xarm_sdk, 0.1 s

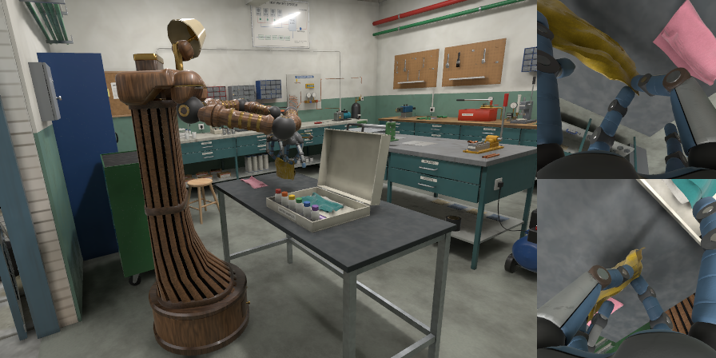R 639 6 196, 5 2 -100, -97 -22 -5, 0, tips 0 1 176, 116 0 177, 0 21 175, -116 0 177. L 574 199 197, 4 2 -100, -99 -16 -4, 0, tips 0 23 177, 127 0 172, 0 3 174, -115 0 177. Base. Camera 202 -1811 590, 14 96 -26, 99 -16 -5
right.set_servo_cartesian([638.6, 6.4, 195.9, -177.0, 0.6, -77.2])
right.set_gripper_position(0)
right.move_thumb(0.0, 1.1, 175.8)
right.move_index(115.6, -0.1, 176.9)
right.move_middle(0.3, 20.8, 175.3)
right.move_ring(-116.0, -0.3, 177.3)
left.set_servo_cartesian([574.5, 199.1, 196.8, -177.6, 0.8, -80.8])
left.set_gripper_position(0)
left.move_thumb(0.0, 22.6, 177.1)
left.move_index(127.0, -0.4, 172.4)
left.move_middle(0.0, 3.1, 173.8)
left.move_ring(-115.0, 0.0, 177.0)
base.move(0.0, 0.0, 0.0)

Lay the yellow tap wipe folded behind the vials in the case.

right.set_servo_cartesian([648.0, -32.2, 199.6, -176.0, 0.5, -77.3])
right.move_thumb(0.0, 16.0, 164.8)
right.move_index(115.7, -0.2, 176.8)
right.move_middle(0.2, 0.1, 163.1)
right.move_ring(-116.4, -0.3, 176.8)
left.set_servo_cartesian([583.8, 160.0, 199.8, -176.3, 1.1, -81.0])
left.move_thumb(0.0, 15.5, 173.5)
left.move_index(128.9, -0.5, 171.5)
left.move_middle(0.0, 9.4, 169.8)
left.move_ring(-114.9, 0.0, 176.9)
